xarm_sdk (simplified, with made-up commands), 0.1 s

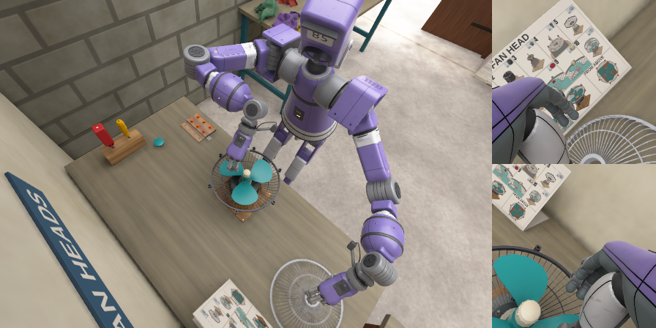R 414 -2 270, 0 0 -100, 98 20 0, 38, tips 15 20 124, 24 74 126, 6 74 125, -10 40 65. L 516 492 175, 6 -3 -100, -96 27 -6, 70, tips 15 -4 125, 24 -89 125, 6 -89 125, -10 -40 66. Base. Camera 760 291 1040, -41 -30 -86, -70 71 8
right.set_servo_cartesian([414.3, -1.8, 270.1, 179.9, 0.2, 101.5])
right.set_gripper_position(339)
right.move_thumb(14.6, 20.4, 124.3)
right.move_index(23.9, 73.7, 125.6)
right.move_middle(6.3, 73.6, 125.0)
right.move_ring(-10.2, 40.0, 65.3)
left.set_servo_cartesian([516.0, 491.8, 174.7, -176.4, -0.8, -105.9])
left.set_gripper_position(622)
left.move_thumb(15.0, -3.8, 124.5)
left.move_index(23.9, -89.1, 125.4)
left.move_middle(6.0, -89.1, 125.2)
left.move_ring(-10.0, -40.4, 65.7)
base.move(0.0, 0.0, 0.0)

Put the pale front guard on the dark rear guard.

right.set_servo_cartesian([436.4, -50.3, 292.2, 179.8, 0.2, 109.0])
right.set_gripper_position(341)
right.move_thumb(14.9, 20.3, 124.1)
right.move_index(24.3, 74.0, 125.1)
right.move_middle(6.3, 74.0, 125.2)
right.move_ring(-9.9, 39.9, 65.6)
left.set_servo_cartesian([528.3, 511.1, 131.1, -178.9, -0.2, -97.5])
left.set_gripper_position(620)
left.move_thumb(15.1, -4.6, 124.5)
left.move_index(23.8, -88.6, 125.4)
left.move_middle(6.0, -88.8, 125.2)
left.move_ring(-9.9, -40.5, 65.4)
base.move(0.0, -0.1, 0.0)
